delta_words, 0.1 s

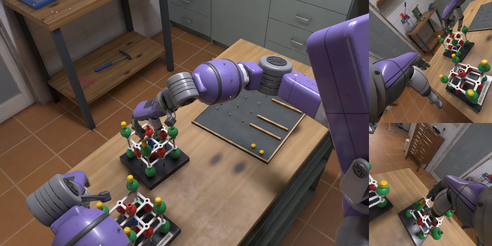R -150 746 664, -5 100 2, -94 -5 33, 27, tips 15 26 125, 24 68 126, 7 68 126, -10 41 66. L -272 702 409, 0 100 0, 30 0 -95, 96, tips 15 12 123, 21 -106 124, 4 -106 125, -13 -107 122. Base. Camera 978, -4 73 68, 100 6 0

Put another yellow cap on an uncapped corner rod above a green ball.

R right 39 up 6 away 12 ccw 8 close 1t500500500i500500500m500500500r500500500 L right 1
